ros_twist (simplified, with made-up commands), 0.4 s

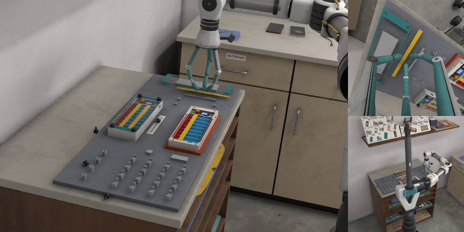R 542 -515 43, 0 0 -100, -4 100 0, 26, tips 0 -20 200, 17 9 199, -17 10 200. Base. Camera 109 1169 757, 27 -86 -43, -94 -33 7

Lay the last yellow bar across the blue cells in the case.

twist: {linear: {x: 0.004, y: 0.005, z: -0.030}, angular: {x: -0.02, y: 0.01, z: 0.02}}
gripper: {position: 0.026}
thumb: {thumb_x: 0.000, thumb_y: 0.000, thumb_z: 0.000}
index: {index_x: 0.000, index_y: 0.000, index_z: 0.000}
middle: {middle_x: 0.000, middle_y: 0.000, middle_z: 0.000}
cmd_vel: {linear: {x: 0.000, y: 0.000}, angular: {z: 0.000}}
